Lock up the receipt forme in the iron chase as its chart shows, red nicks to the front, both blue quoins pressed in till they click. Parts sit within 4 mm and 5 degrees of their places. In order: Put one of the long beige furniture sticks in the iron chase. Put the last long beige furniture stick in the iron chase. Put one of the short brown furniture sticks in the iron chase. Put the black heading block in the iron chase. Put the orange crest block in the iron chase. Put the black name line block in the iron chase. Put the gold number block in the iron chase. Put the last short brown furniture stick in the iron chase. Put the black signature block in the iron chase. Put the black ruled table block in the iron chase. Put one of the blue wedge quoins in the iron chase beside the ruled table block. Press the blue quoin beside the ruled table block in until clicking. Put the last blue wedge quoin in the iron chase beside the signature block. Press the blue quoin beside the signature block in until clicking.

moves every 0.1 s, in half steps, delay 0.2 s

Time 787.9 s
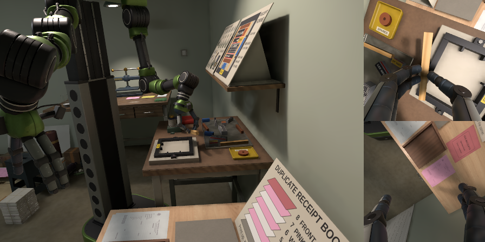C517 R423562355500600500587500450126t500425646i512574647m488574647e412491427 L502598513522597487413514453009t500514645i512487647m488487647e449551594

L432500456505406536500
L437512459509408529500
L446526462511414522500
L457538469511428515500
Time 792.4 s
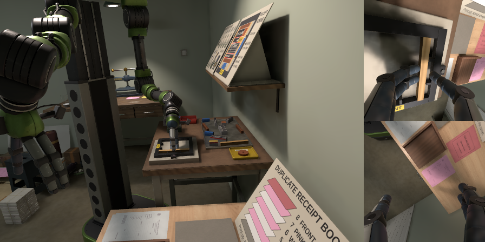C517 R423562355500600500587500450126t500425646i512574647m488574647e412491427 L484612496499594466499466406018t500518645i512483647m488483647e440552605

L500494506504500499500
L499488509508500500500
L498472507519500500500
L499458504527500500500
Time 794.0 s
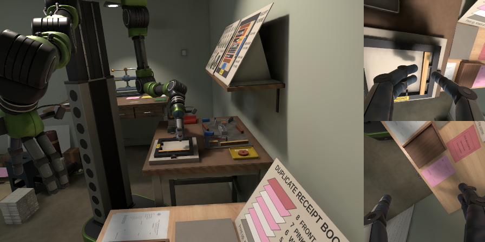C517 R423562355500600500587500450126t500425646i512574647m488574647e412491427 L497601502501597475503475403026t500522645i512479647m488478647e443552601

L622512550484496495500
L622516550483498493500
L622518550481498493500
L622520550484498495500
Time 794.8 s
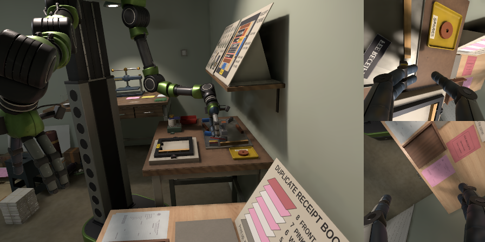C517 R423562355500600500587500450126t500425646i512574647m488574647e412491427 L541606518506590457504457410026t500522645i512479647m488478647e460549596

L579522525527500506500
L550522512530498507500
L525518505526498504500
L507512502
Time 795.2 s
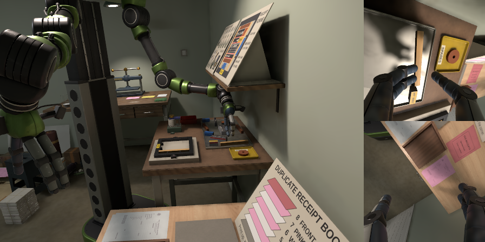C517 R423562355500600500587500450126t500425646i512574647m488574647e411491427 L556610523502595468505468405026t500522645i512479647m488478647e476543591

L501504502508500500500
L499500503
hold
hold
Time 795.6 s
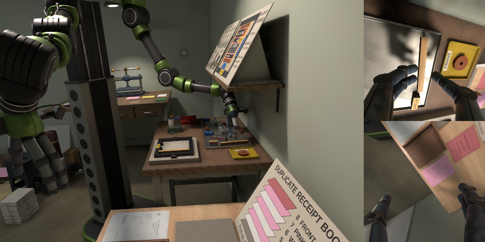C517 R423562355500600500587500450126t500425646i512574647m488574647e411491427 L557612523502597475506475403026t500522645i512479647m488478647e479541589

L500504500506500500500
L500510500513500502500
L499516498521500502500
L501520497528500502500
L501522497532500501500
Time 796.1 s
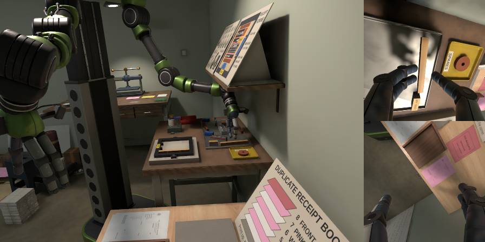C517 R423562355500600500587500450126t500425646i512574647m488574647e411491427 L557613523501598481506481402026t500522645i512479647m488478647e480540587

L499522498530500501500
L500518500525500500500
L500512500519500500500
hold
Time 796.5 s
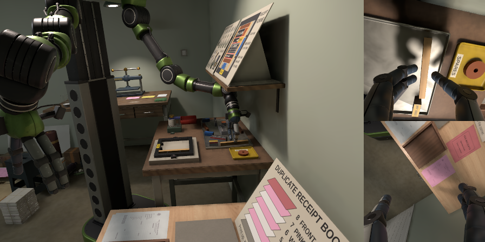C517 R423562355500600500587500450126t500425646i512574647m488574647e411491427 L558618522500600499506499400026t500522645i512479647m488478647e485536581

hold
hold
hold
Lt500496500i500505500m500505500
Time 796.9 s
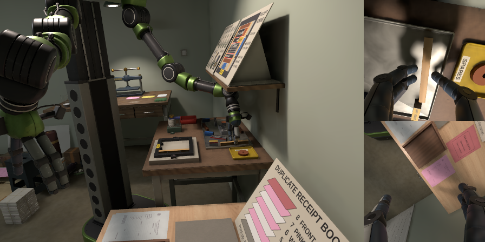C517 R423562355500600500587500450126t500425646i512574647m488574647e411491427 L558619522500600505506505400026t500522645i512479647m488478647e486535579

L499500503
Lt500496500i500505500m500505500
Lt500496500i500505500m500505500
Lt500496500i500505500m500505500
Lt500496500i500505500m500505500
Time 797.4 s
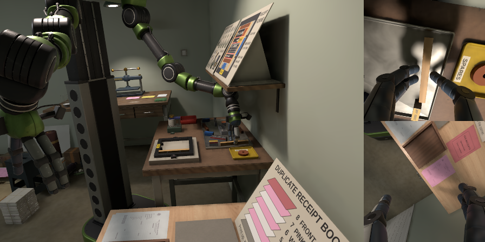C517 R423562355500600500587500450126t500425646i512574647m488574647e411491427 L558619522500600505506505400018t500518645i512483647m488483647e486535579

Lt500496500i500505500m500505500
Lt500499500i500501500m500501500
Lt500495498i500504498m500504498
Lt500491496i500507497m500506497
Lt500489495i500509496m500508496
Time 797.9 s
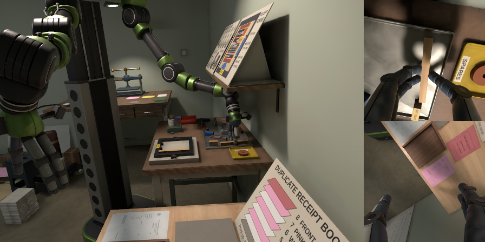C517 R423562355500600500587500450126t500425646i512574647m488574647e411491427 L558619522500600505506505400012t500516646i512487647m488487647e486535579

hold
L497496503499500498500m500509497
L495492506496498493500
L494486508491496486500
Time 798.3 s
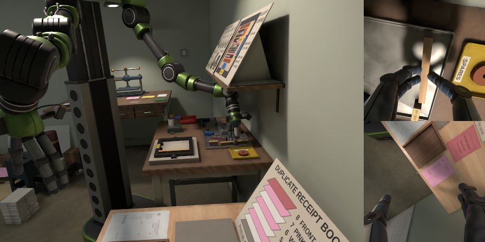C517 R423562355500600500587500450126t500425646i512574647m488574647e411491427 L558619522500600505506505400010t500514645i512487647m488487646e486535579

L490482509487492479500
L487474512483490474500
L483466512478488469500
L477454514475486468500
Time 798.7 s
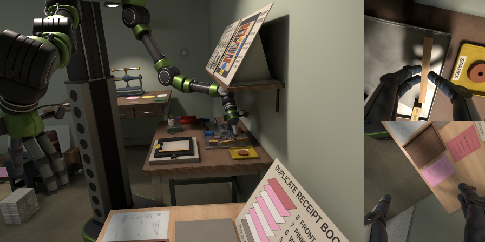C517 R423562355500600500587500450126t500425646i512574647m488574647e411491427 L557616523511599499510497401010t500514645i512487647m488487647e476542585

L467440515471484469500
L448432514474486477500
L423432514481490487500
L400446508494498500500
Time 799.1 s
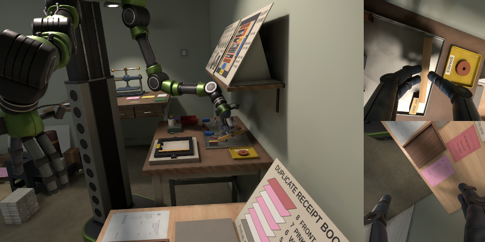C517 R423562355500600500587500450126t500425646i512574647m488574647e411491427 L552606525529594485517479404010t500514645i512487647m488487647e458549595

L384466505505506511500
L377482503514510517500
L375492503516512518500
L373496502517512520500
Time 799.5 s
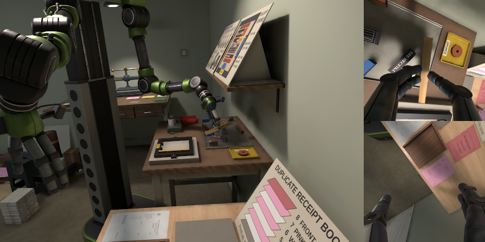C517 R423562355500600500587500450126t500425646i512574647m488574647e412491427 L532599526527595485516480403010t500514645i512487647m488487647e445552602

L373500502517512520500
L373502502517514520500
L373504504517514520500
L377508503516514518500
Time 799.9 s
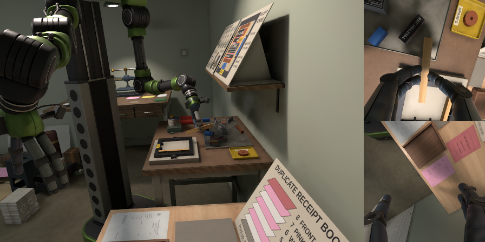C517 R423562355500600500587500450126t500425646i512574647m488574647e412491427 L510599526515599493510492401010t500514645i512487647m488487647e438552608

L385518502516514516500
L408530500514512512500
L435542499511508507500
L463540501507506502500
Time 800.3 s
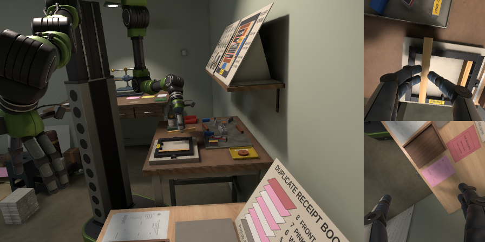C517 R423562355500600500587500450126t500425646i512574647m488574647e412491427 L489602526506600502502502400010t500514645i512487647m488487647e435552612

hold
hold
L499500503
hold
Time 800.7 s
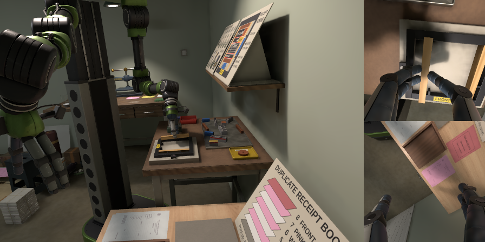C517 R423562355500600500587500450126t500425646i512574647m488574647e412491427 L484607526505600505500505400010t500514645i512487647m488487647e435552613

hold
L501508502
L501516502502500499500
L501518502
L498514501502500499500
L496506501
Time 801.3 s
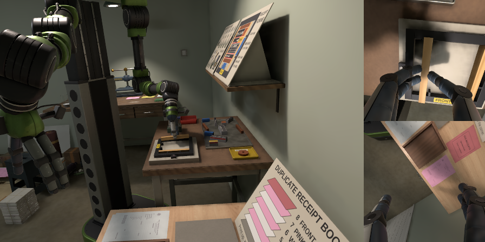C517 R423562355500600500587500450126t500425646i512574647m488574647e412491427 L485609526505600506499506400010t500514645i512487647m488487647e435552613

L492502502
L492500502501500502500
L497502503500500506500
L501504502500500508500
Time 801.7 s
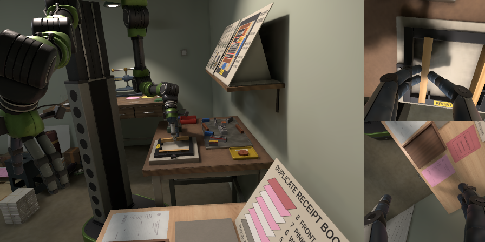C517 R423562355500600500587500450126t500425646i512574647m488574647e412491427 L484610526505600507500507400010t500514645i512487647m488487647e435552613

L501506504500500508500
L501508502
L501512502499500503500
L501514502
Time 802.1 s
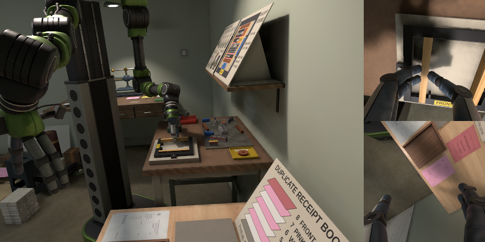C517 R423562355500600500587500450126t500425646i512574647m488574647e412491427 L484611526501600507499507400010t500514645i512487647m488487647e436552612

L501512502
L501508502
hold
hold
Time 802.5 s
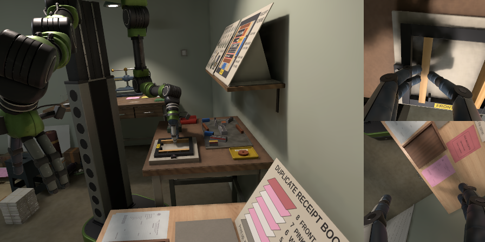C517 R423562355500600500587500450126t500425646i512574647m488574647e412491427 L484614526500600507499507400010t500514645i512487647m488487647e436552611

hold
L499498503t500495498i500505498m500505498
Lt500501500i500501500m500501500
L499496503t500501500i500498500m500498500
Lt500502500i500497500m500497500
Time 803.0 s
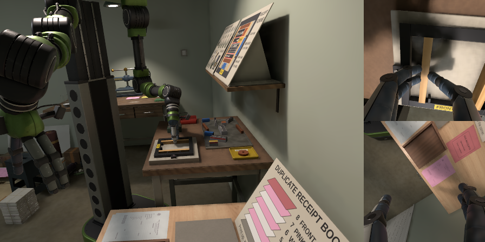C517 R423562355500600500587500450126t500425646i512574647m488574647e412491427 L484614526500600507499507400011t500515645i512487647m488487647e436552611

L499498503506500500500
L500498500515500500500
L499496496529500499500t500501500i500499500m500499500
L498496494540500500500i500498500m500498500
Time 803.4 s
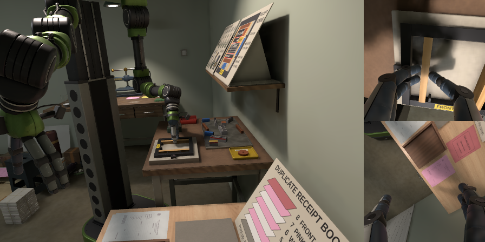C517 R423562355500600500587500450126t500425646i512574647m488574647e412491427 L484613526500599510499510401015t500517645i512485647m488485647e437552610

L500494492544500501500
L501494496542500499500
L498494507529500499500
L498496521
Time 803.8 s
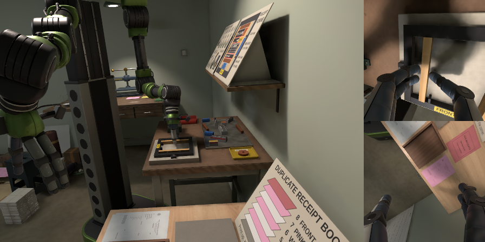C517 R423562355500600500587500450126t500425646i512574647m488574647e412491427 L484613525500594534499534406017t500518645i512483647m488483647e443552599

L498498532
L500498534
L498500528t500500501
L500500519
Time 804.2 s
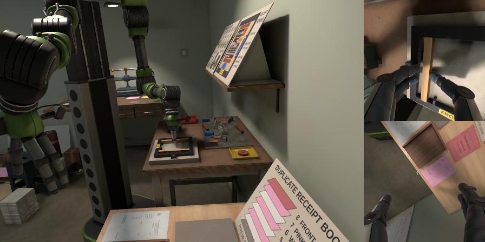C517 R423562355500600500587500450126t500425646i512574647m488574647e412491427 L484612529500591540499540409018t500518645i512483647m488483647e443552599

hold
hold
L500494500496500499500
L499488496489500499500t500500499
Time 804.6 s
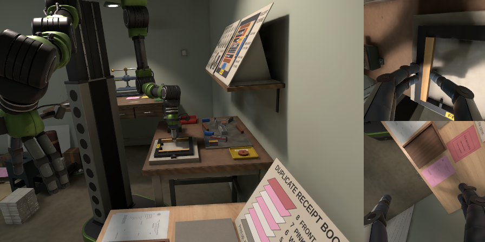C517 R423562355500600500587500450126t500425646i512574647m488574647e412491427 L484612531500592540499540408019t500519646i512483647m488483647e442552601

L499470498475500501500
L500458500466500500500
L499464503473500500500
hold
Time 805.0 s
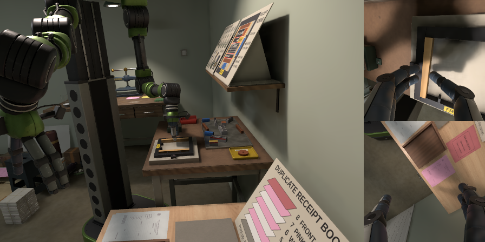C517 R423562355500600500587500450126t500425646i512574647m488574647e412491427 L484608530500596529499529404018t500519645i512483647m488483647e440552606

hold
L501500502
hold
L501498504498502501500t500504500i500495500m500495500
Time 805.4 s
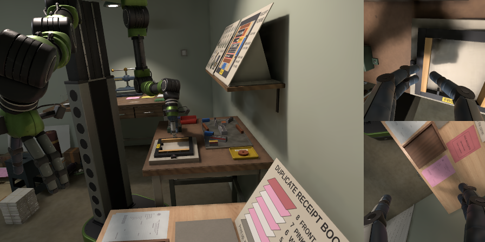C517 R423562355500600500587500450126t500425646i512574647m488574647e412491427 L484606530500597523499523403019t500519645i512483647m488483647e438552608

L504492505496512499500t500509500i500490500m500490500
L509486508491526499500i500491500m500491500
L516480512489544497500
L524478518488558495500
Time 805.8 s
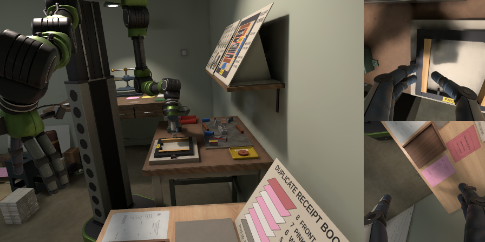C517 R423562355500600500587500450126t500425646i512574647m488574647e412491427 L485605530502598521493521403032t500525645i512476647m488476647e438552609

L537478524489574491500
L548480531491586486500
L556486537494594481500
L561492542499598477500
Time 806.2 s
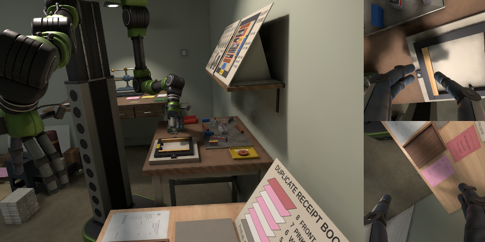C517 R423562355500600500587500450126t500425646i512574647m488574647e412491427 L491602534514598511454516413037t500528645i512473647m488473647e437552610

L566498544504598474500
L569502546509596470500
L569504546517594467500
L568506544523594468500
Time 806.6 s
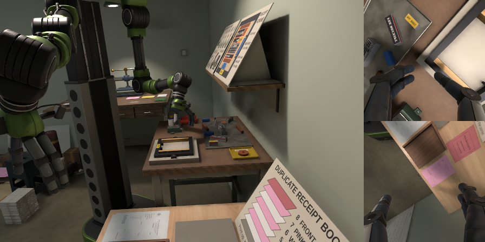C517 R423562355500600500587500450126t500425646i512574647m488574647e412491427 L503601541532595498416527454037t500528645i512473647m488473647e437552609

L570508543530592468500
L570510543535590470500
L572508542539588471500
L571508541544588474500
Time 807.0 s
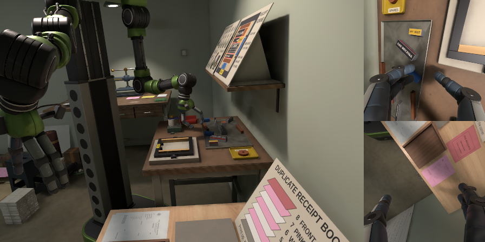C517 R423562355500600500587500450126t500425646i512574647m488574647e412491427 L516602548546588490413547511037t500528645i512473647m488473647e439552607

L571506539549586476500
L570506537554586479500
L572504536555584483500
L572502536558584486500
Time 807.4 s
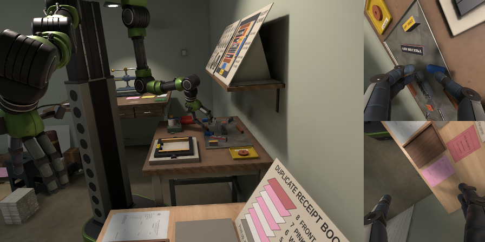C517 R423562355500600500587500450126t500425646i512574647m488574647e412491427 L529604555552584487441547565037t500528645i512473647m488473647e442552604

L572500536559582488500
L571498534560582490500
L570500535560582492500
L570498535559584494500
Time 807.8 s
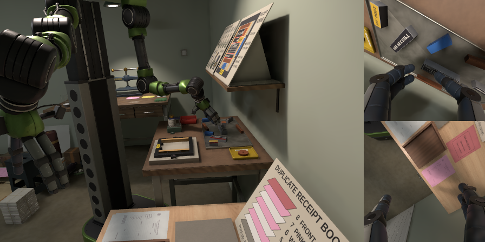C517 R423562355500600500587500450126t500425646i512574647m488574647e412491427 L542604561552585490486520597037t500528645i512473647m488473647e446552602

L570500535560584496500
L571500532558586497500
L570502530556586499500
L568504531555588502500
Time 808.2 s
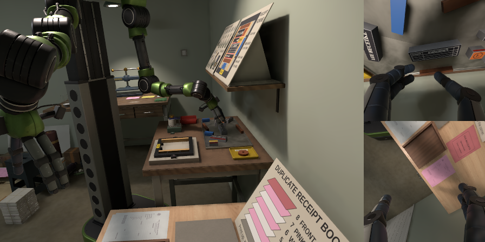C517 R423562355500600500587500450126t500425646i512574647m488574647e412491427 L554604567549587495537485592037t500528645i512473647m488473647e448551601

L565508528550586505500
L562512525545584511500
L553514517537576518500
L543518512530566522500
